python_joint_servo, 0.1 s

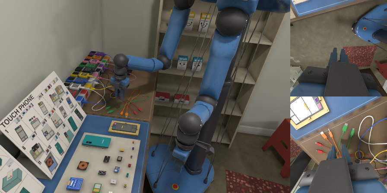R joints -22 8 102 -1 -110 -32, 453 -71 98, 0 -1 -100, 80 -60 1, 21. L joints 46 2 113 0 -115 -92, 324 468 112, 0 0 -100, -72 -70 0, 13. Torso joints 786. Base. Camera 656 936 792, -28 -78 -55, -96 28 8
right.servo_j([-0.375, 0.147, 1.778, -0.012, -1.924, -0.557])
right.gripper.move(0.021)
left.servo_j([0.802, 0.028, 1.970, 0.000, -1.999, -1.602])
left.gripper.move(0.013)
torso.move(0.786)
base.move(0.000, 0.000, 0.000)

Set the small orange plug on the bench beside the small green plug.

right.servo_j([-0.454, 0.166, 1.681, -0.004, -1.843, -0.571])
left.servo_j([0.801, 0.027, 1.972, 0.000, -2.000, -1.601])
